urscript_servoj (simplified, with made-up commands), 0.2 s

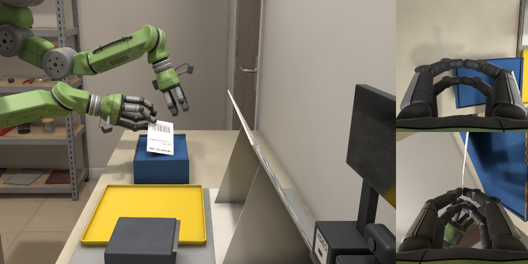R joints -44 -44 46 92 -50 -44 -73, 487 6 160, 95 17 -24, -30 47 -83, 0, tips 19 -4 146, 18 7 146, -18 5 146, -18 -5 146. L joints -9 -17 71 57 38 -107 132, 578 101 144, 38 -13 -91, -5 -99 12, 0, tips 18 9 130, 18 -4 130, -18 -7 130, -18 6 130. Torso joints 739. Base. Camera 582 -1134 456, 4 96 -29, 100 -3 1
right: servoj([-0.7666, -0.7717, 0.8072, 1.6017, -0.8703, -0.7688, -1.2809])
right: rq_move(255)
right: set_thumb([0.019, -0.004, 0.146])
right: set_index([0.018, 0.007, 0.146])
right: set_middle([-0.018, 0.005, 0.146])
right: set_ring([-0.018, -0.005, 0.146])
left: servoj([-0.1600, -0.2948, 1.2431, 1.0006, 0.6555, -1.8634, 2.3071])
left: rq_move(255)
left: set_thumb([0.018, 0.009, 0.130])
left: set_index([0.018, -0.004, 0.130])
left: set_middle([-0.018, -0.007, 0.130])
left: set_ring([-0.018, 0.006, 0.130])
set_torso([0.739])
set_base([0.000, 0.000, 0.0000])

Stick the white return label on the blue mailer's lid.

right: servoj([-0.8090, -0.7171, 0.7549, 1.5603, -0.9328, -0.7933, -1.1882])
right: set_thumb([0.019, 0.012, 0.137])
right: set_index([0.018, -0.015, 0.134])
right: set_middle([-0.018, -0.020, 0.132])
right: set_ring([-0.018, 0.019, 0.132])
left: servoj([-0.2566, -0.1831, 1.2671, 0.8478, 0.7328, -2.0477, 2.2691])
left: set_thumb([0.018, 0.007, 0.130])
left: set_index([0.018, -0.002, 0.128])
left: set_middle([-0.018, -0.005, 0.128])
left: set_ring([-0.018, 0.004, 0.129])
set_base([0.000, 0.000, -0.0001])
